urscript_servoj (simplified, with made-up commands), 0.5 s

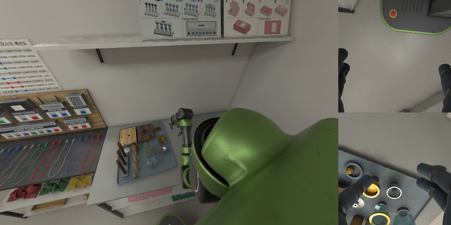R joints 45 12 114 25 -93 146, 445 -518 927, 0 -1 -100, -100 4 0, 64, tips 0 -41 145, 12 40 146, -12 40 146. L joints -1 -55 130 0 -108 1, 74 220 742, 12 0 -99, -99 0 -12, 126, tips 0 75 145, 12 -74 147, -12 -74 147. Torso joints 601. Base. Head -47 41. Camera 89 -63 1616, 52 -55 -65, -73 -68 0
right: servoj([0.7816, 0.2050, 1.9827, 0.4438, -1.6261, 2.5528])
right: rq_move(126)
right: set_thumb([0.000, -0.041, 0.145])
right: set_index([0.012, 0.040, 0.146])
right: set_middle([-0.012, 0.040, 0.146])
left: servoj([-0.0150, -0.9591, 2.2696, 0.0052, -1.8830, 0.0121])
left: rq_move(0)
left: set_thumb([0.000, 0.075, 0.145])
left: set_index([0.012, -0.074, 0.147])
left: set_middle([-0.012, -0.074, 0.147])
set_torso([0.601])
set_base([0.000, 0.000, 0.0000])
set_head([-0.8167, 0.7103])

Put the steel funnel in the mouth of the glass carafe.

right: servoj([0.5501, 0.0451, 2.0637, 0.4363, -1.5505, 2.5419])
right: rq_move(125)
left: servoj([-0.0169, -0.9593, 2.2698, 0.0066, -1.8826, 0.0139])
set_base([0.000, 0.000, 0.0003])
